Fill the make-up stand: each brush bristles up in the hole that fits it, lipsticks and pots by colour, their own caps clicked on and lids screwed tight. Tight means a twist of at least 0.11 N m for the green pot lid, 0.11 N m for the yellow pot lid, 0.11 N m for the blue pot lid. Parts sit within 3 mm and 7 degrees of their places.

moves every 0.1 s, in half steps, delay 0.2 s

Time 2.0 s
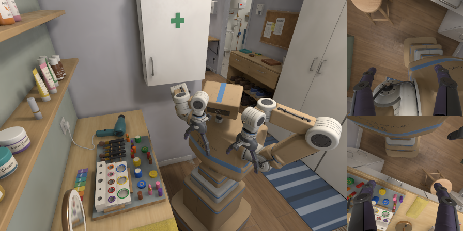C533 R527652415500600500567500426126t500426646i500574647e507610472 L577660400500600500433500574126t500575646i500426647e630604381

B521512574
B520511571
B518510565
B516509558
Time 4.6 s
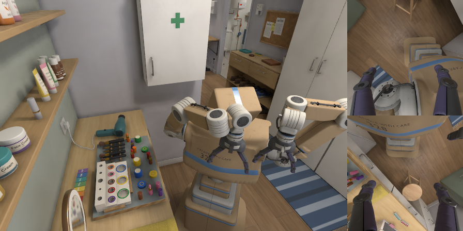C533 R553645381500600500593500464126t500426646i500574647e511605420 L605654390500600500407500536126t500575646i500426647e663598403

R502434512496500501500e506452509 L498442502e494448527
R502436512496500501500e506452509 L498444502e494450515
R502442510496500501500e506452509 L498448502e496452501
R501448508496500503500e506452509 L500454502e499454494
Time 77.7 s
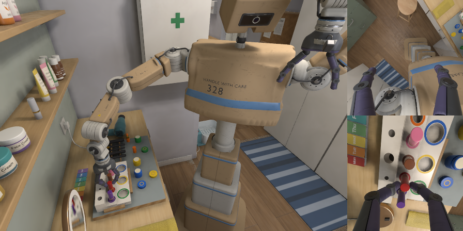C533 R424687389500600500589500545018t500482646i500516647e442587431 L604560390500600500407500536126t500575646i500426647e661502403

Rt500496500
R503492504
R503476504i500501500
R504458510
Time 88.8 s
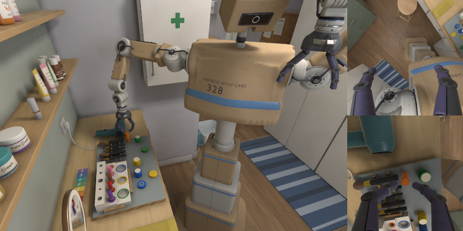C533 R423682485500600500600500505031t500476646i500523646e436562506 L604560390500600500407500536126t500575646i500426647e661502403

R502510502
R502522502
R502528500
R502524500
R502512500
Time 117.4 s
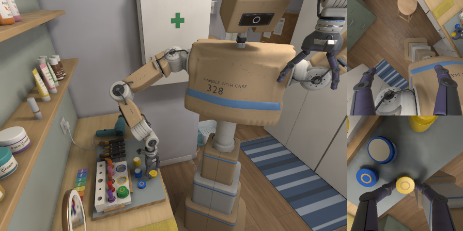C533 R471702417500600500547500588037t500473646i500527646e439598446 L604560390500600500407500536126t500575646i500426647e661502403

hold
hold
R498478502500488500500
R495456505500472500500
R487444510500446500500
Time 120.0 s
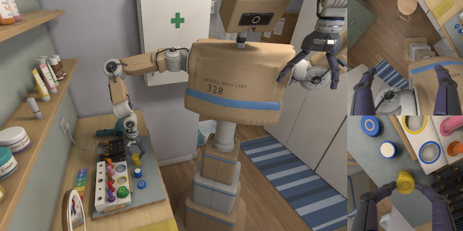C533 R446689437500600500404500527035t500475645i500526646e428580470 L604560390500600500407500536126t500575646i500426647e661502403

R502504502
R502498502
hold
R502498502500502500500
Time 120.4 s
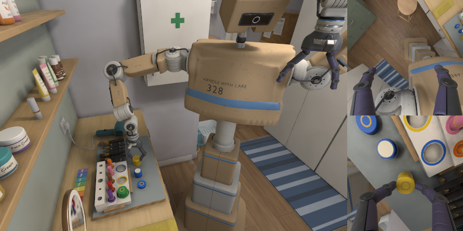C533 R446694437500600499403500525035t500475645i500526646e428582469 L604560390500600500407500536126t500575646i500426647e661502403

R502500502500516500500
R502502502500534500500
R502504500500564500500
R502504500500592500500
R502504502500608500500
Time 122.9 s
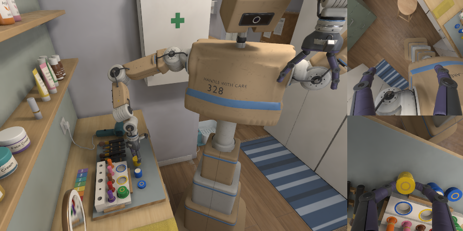C533 R446695437500600500550500414035t500475645i500526646e430588475 L604560390500600500407500536126t500575646i500426647e661502403

R504504501500612500500
R504504501500610500500
R502504502500610500500
R502504502500610500500
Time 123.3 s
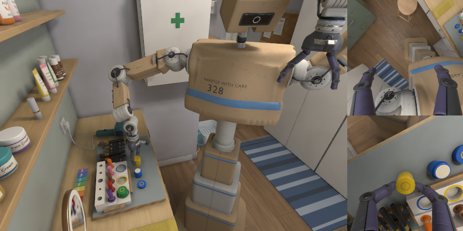C533 R446695437500600500475500403035t500475645i500526646e431590476 L604560390500600500407500536126t500575646i500426647e661502403

R504506501500604500500
R502506502500570500500
R502504502
hold
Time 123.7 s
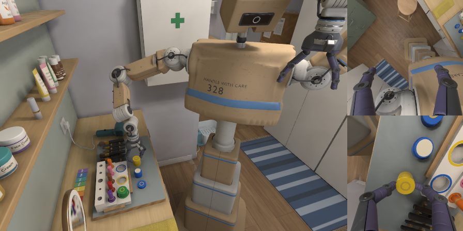C533 R446695437500600500416500447035t500475645i500526646e431591477 L604560390500600500407500536126t500575646i500426647e661502403

hold
R502496502
R502490502500494500500
R502490502500456498500
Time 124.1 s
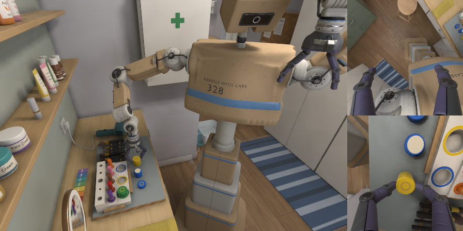C533 R446695437500600500409500458035t500475645i500526646e431591477 L604560390500600500407500536126t500575646i500426647e661502403

R502494502500414498500
R502496502500390500500
R502496500500384500500
R502496500500384500500
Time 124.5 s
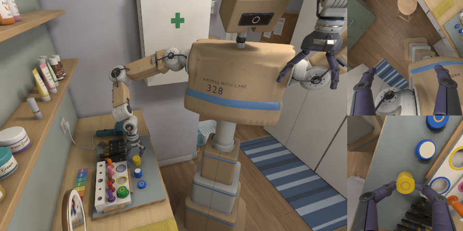C533 R446694437501600500433501426035t500475645i500526646e431590477 L604560390500600500407500536126t500575646i500426647e661502403

R500496500500386500500e497492492
R500496500500384500500
R502496500500384500500
R504498501500386500500
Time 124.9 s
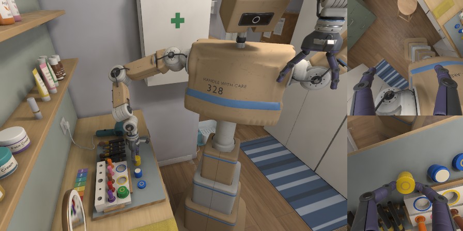C533 R446694437500600501497501400035t500475645i500526646e431590476 L604560390500600500407500536126t500575646i500426647e661502403

R502498502500386500500
R502496500500386500500
R502496500500384500500
R504496499500386500500
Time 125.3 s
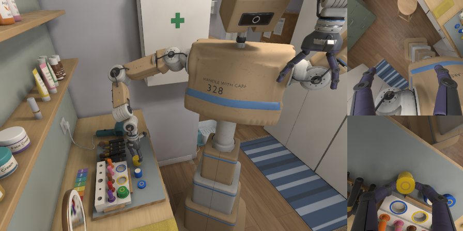C533 R446694437500600501572501430035t500475645i500526646e431589476 L604560390500600500407500536126t500575646i500426647e661502403

R502498500500384500500e497492492
R502498502500386500500
R502496502500384500500
R504496501500386500500
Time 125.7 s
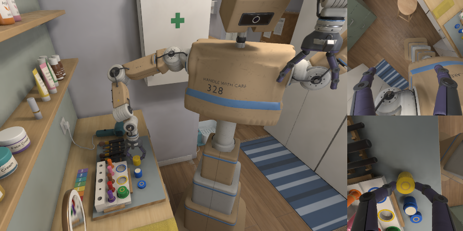C533 R446694437500600500599500515035t500475645i500526646e430588475 L604560390500600500407500536126t500575646i500426647e661502403

R504496501500384500500
R502496502500386500500
R502496502500384500500
R502498502500384500500
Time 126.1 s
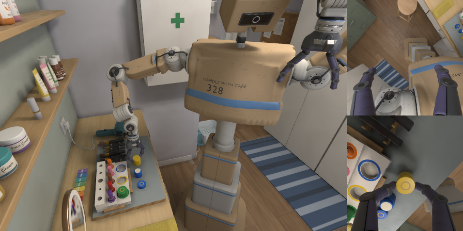C533 R446694437500600500557500582035t500475645i500526646e430587474 L604560390500600500407500536126t500575646i500426647e661502403

R504498501500392500500
R502502500500430500500
R502504502
R502504502
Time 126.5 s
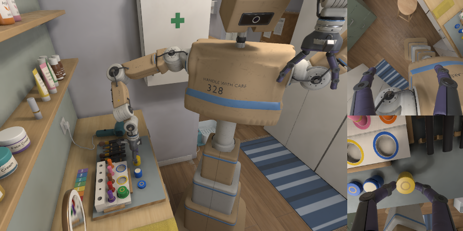C533 R446694437500600500483500599035t500475645i500526646e430587473 L604560390500600500407500536126t500575646i500426647e661502403

hold
hold
hold
R502502502500508500500
R502506502500524500500
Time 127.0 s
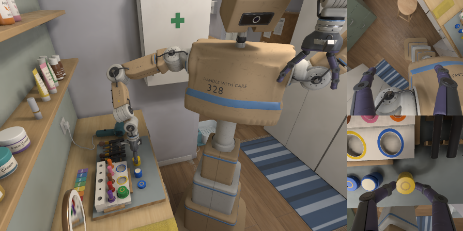C533 R446695437499600500478500598035t500475645i500526646e430587473 L604560390500600500407500536126t500575646i500426647e661502403

R502508502500550500500
R502510502498582500500
R502510502500604500500
R503508504500612500500
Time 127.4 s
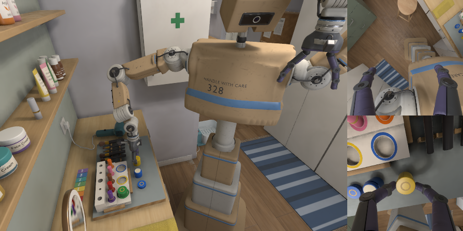C533 R446695436499600500503500600035t500475645i500527646e430587473 L605560390500600500407500536126t500575646i500426647e661501403

R503510504500614500500
R503510504500612500500
R503510504500614500500
R503510504500614500500
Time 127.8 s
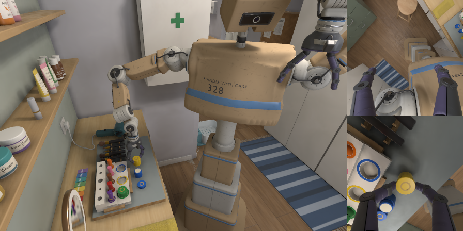C533 R446695436499600500572501570035t500475645i500526646e430589474 L604561390500600500407500536126t500575646i500426647e661501403

R503510504500612500500
R503512504500614500500
R503512504500614500500
R503510504500614500500
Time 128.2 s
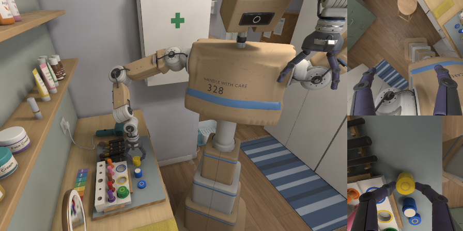C533 R446695436499600500600501498035t500474645i500526645e431590475 L604561390500600500407500536126t500575646i500426647e661501403

R503510504500614500500
R503510504500614500500
R503512504500614500500
R503512504500614500500
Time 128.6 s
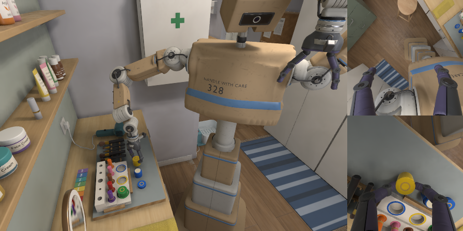C533 R446696437500600500569501427035t500474645i500526645e431591476 L605561390500600500407500536126t500575646i500426647e661501403

R505512503500616500500
R505510503500616498500
R505510503500614498500
R505512503500612500500
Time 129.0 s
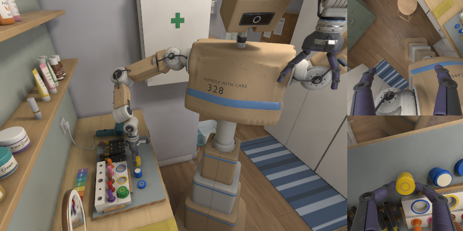C533 R446696437500600500496500400035t500474645i500526645e432593477 L605561390500600500407500536126t500575646i500426647e661501403

R505512503500614500500
R503510504500614500500
R503510504500592500500
R501510504500548500500
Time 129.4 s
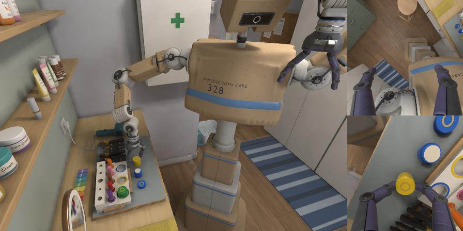C533 R446696437500600500427500432035t500474645i500526645e433594479 L605561390500600500407500536126t500575646i500426647e661501403

hold
hold
hold
R500490502502492500500t500526490i500461483
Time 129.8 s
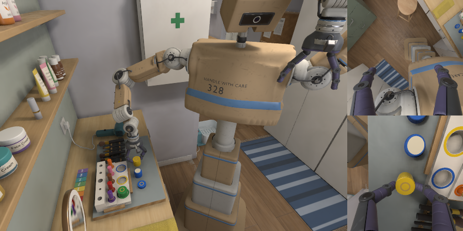C533 R446696437500600499410500457035t500474645i500526645e433595480 L605561390500600500407500536126t500575646i500426647e661501403

R497470496502476500500t500523492i500466486
R493456481500450500500t500521493i500468488
R489452467500426500500t500515496i500476492
R484458454500410500500t500515496i500477493
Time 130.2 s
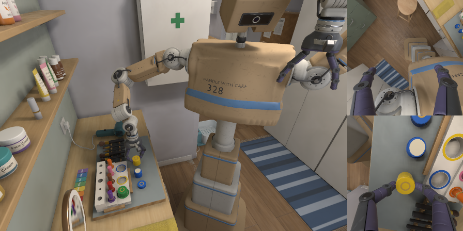C533 R445692436500600500416500446036t500474645i500526646e433594479 L604560390500600500407500536126t500575646i500426647e661502403

R479468445500406500500
R476478439500404502500
R475486437500402502500
R475490437500400502500
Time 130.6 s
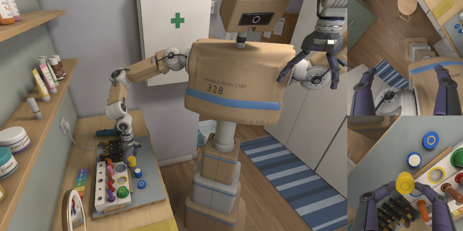C533 R441685426501600500463500407036t500473646i500526646e432592474 L604560390500600500407500536126t500575646i500426647e661502403

R478494439500404502500
R478502443500410502500e508500438
R481510446500422502500
R486518462500448502500
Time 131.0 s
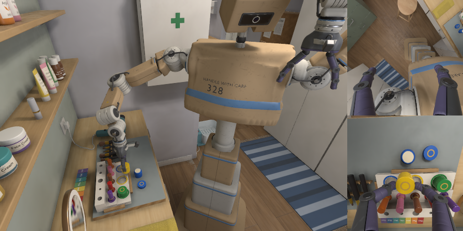C533 R436684413500600500531500405036t500473646i500526646e433594462 L604560390500600500407500536126t500575646i500426647e661502403

R492522477498474500500
R499514492498490500500
R500504500
R502498502
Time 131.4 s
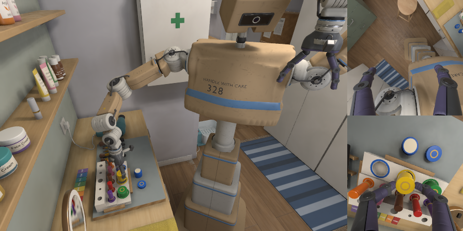C533 R433689405500600500560500420036t500473646i500526646e435595453 L604560390500600500407500536126t500575646i500426647e661502403

hold
R504498499
R504504497
R504512497
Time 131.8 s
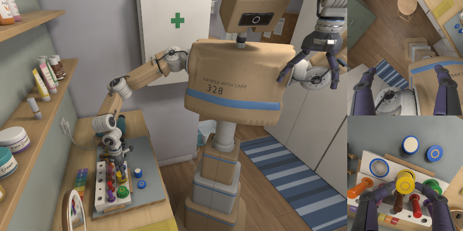C533 R433689405500600500560500420036t500473646i500526646e435595453 L604560390500600500407500536126t500575646i500426647e661502403

R504518497
R502520500
R502512502
R502502502
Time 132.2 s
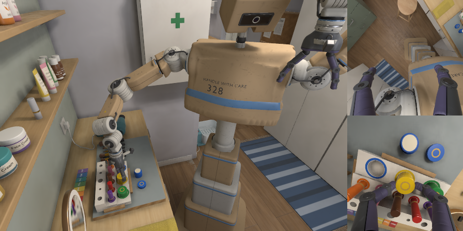C533 R433692404500600500560500420036t500473646i500526646e436597451 L604560390500600500407500536126t500575646i500426647e661502403

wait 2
Rt500508498i500488497
Rt500501500i500499500
Rt500498500i500502500
Rt500496500i500504500
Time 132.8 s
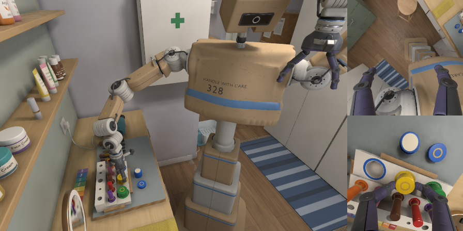C533 R433694404500600500560500420038t500473646i500527646e437598451 L604560390500600500407500536126t500575646i500426647e661502403

Rt500493500i500507500
Ri500507500
Ri500504500
hold
hold
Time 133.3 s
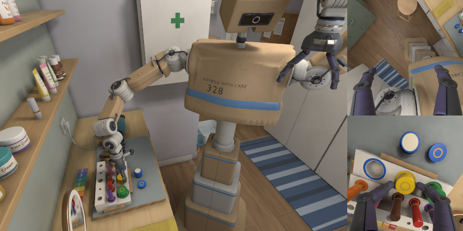C533 R433694404499600500560500420050t500466646i500533646e437598451 L604560390500600500407500536126t500575646i500426647e661502403

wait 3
R504486501500494500500
R508470501500482500500
R518462497500462500500
R530466497500440500500
R542474495500420500500
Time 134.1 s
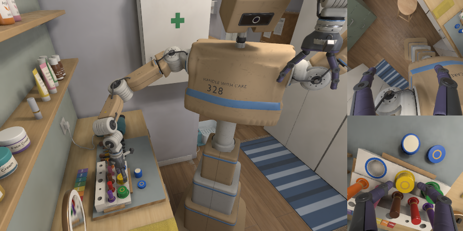C533 R433691404500600500565500424053t500465646i500534646e436597452 L604560390500600500407500536126t500575646i500426647e661502403

R550484496500412500500
R558490493500406500500
R556498493502408500500
R556506495502406500500
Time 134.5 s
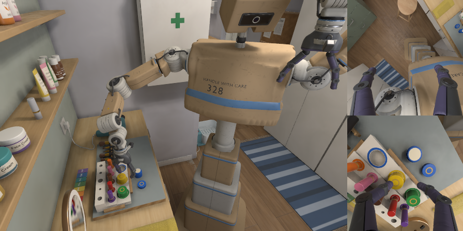C533 R441686403499600499594500466053t500465646i500534646e435594451 L604560390500600500407500536126t500575646i500426647e661502403

R554512493500406500500
R550520494500408500500
R542528495500412500500
R528534499500430500500
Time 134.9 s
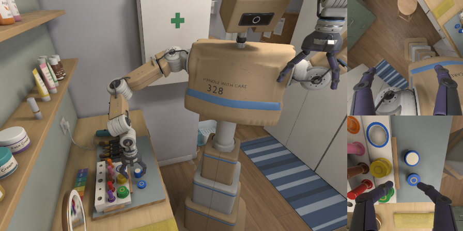C533 R451687402500600500597500524053t500465646i500534646e437595447 L604560390500600500407500536126t500575646i500426647e661502403

R516536501500456500500
R508526501500480500500
R504512501
R502500502498498500500
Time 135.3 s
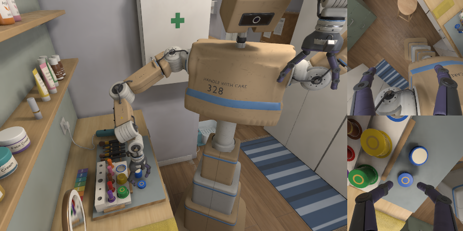C533 R458695401500600500568500573053t500465646i500534646e440598443 L604560390500600500407500536126t500575646i500426647e661502403

hold
R500498502
hold
R500502502
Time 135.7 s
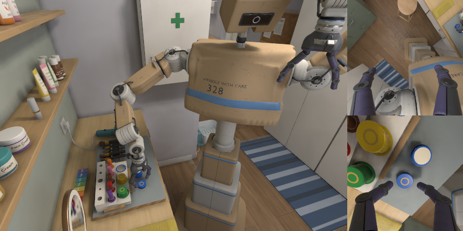C533 R459697401500600500565501576053t500465646i500534646e441599443 L604560390500600500407500536126t500575646i500426647e661502403

R500512502
R500520502
R502522502
R502514500
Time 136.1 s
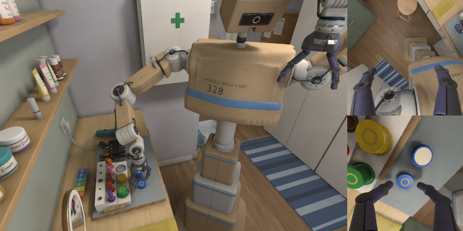C533 R458698401500600499565501576053t500465646i500534646e441600443 L604560390500600500407500536126t500575646i500426647e661502403

hold
hold
R502498502t500506500i500494500
Rt500512500i500488500
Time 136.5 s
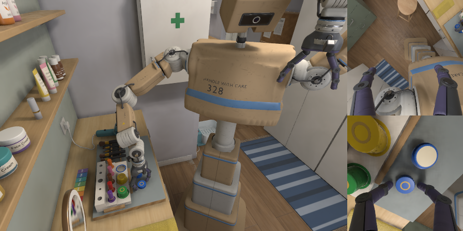C533 R459702400500600500565500576053t500465646i500534646e442602443 L604560390500600500407500536126t500575646i500426647e661502403

Rt500512500i500488500
Rt500504499i500493499
Rt500514495i500476492
Rt500525489i500460482
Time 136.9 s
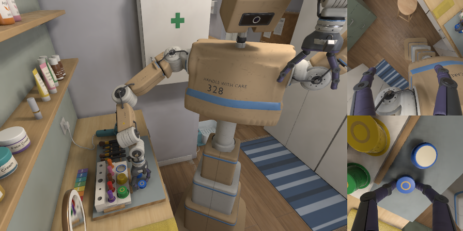C533 R459702401500600500565500576039t500474647i500529647e442602443 L604560390500600500407500536126t500575646i500426647e661502403

Rt500531486i500456477
Rt500530486
Rt500531486i500455477
Ri500455476
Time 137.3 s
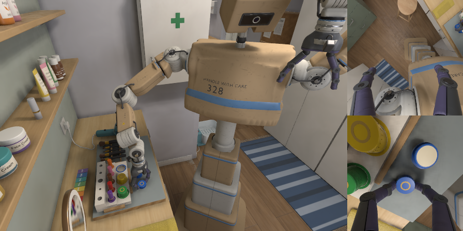C533 R459702400500600500565501576035t500475645i500527646e442602443 L604560390500600500407500536126t500575646i500426647e661502403

hold
R500494502500498500500
R500480502500484500500
R501464504500462500500
R499456506500434500500e481464497
R498456511500412500500
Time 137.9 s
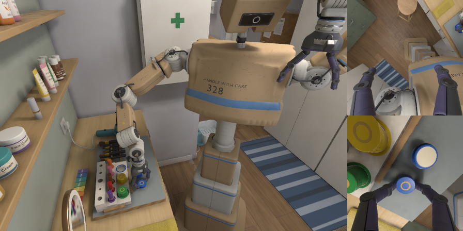C533 R459701401500600499562501578035t500475645i500527646e442601443 L604560390500600500407500536126t500575646i500426647e661502403

R494456515500398500500
R491460522502394500500
R488466528502392500500
R487470533502392500500
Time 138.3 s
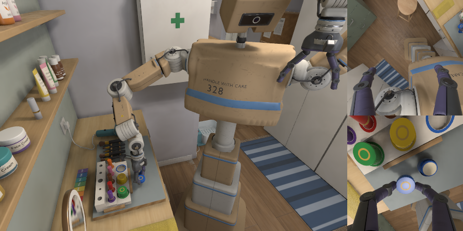C533 R458692402500600499510501600035t500475645i500527646e438593444 L604560390500600500407500536126t500575646i500426647e661502403

R486478537500394500500
R486484539500394500500
R486490537500402500500
R485496535502410500500
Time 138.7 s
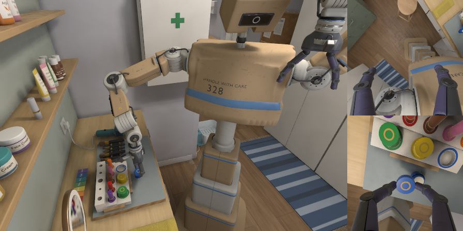C533 R455686409500600500438500578035t500475645i500527646e433587448 L604560390500600500407500536126t500575646i500426647e661502403

R488508528502432500500
R493516521500458500500
R498512511500482500500
R499504504
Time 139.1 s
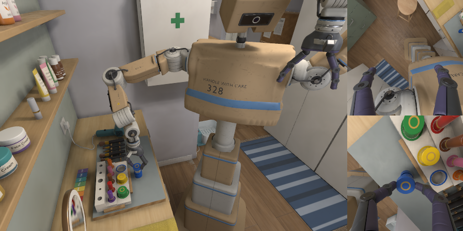C533 R452686415500600500405500532035t500475645i500527646e431585453 L604560390500600500407500536126t500575646i500426647e661502403

R502498502500498500500
hold
R502498502
hold
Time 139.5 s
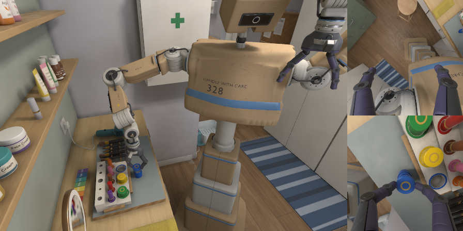C533 R451688417500600501402500519035t500475645i500527646e431585454 L604560390500600500407500536126t500575646i500426647e661502403

R502500502500498500500
R504502501500496500500
R504502501500494500500
R504502501500494500500
